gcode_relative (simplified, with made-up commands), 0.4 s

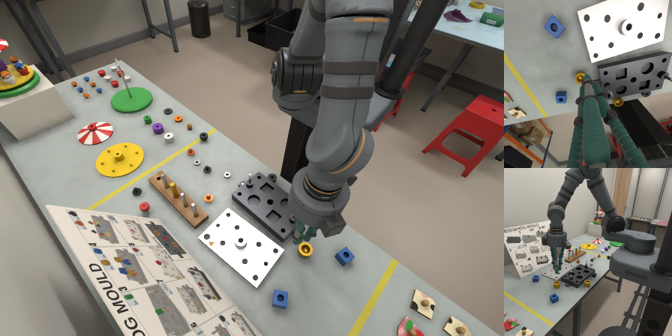R 422 224 105, 1 1 -100, 50 -87 0, 16. Base. Camera 694 293 657, -48 -41 -78, -67 74 3

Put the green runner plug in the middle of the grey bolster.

G91 G1 X-36.1 Y-83.8 Z-1.1 A-0.6 B-0.3 C0.0 S8.8
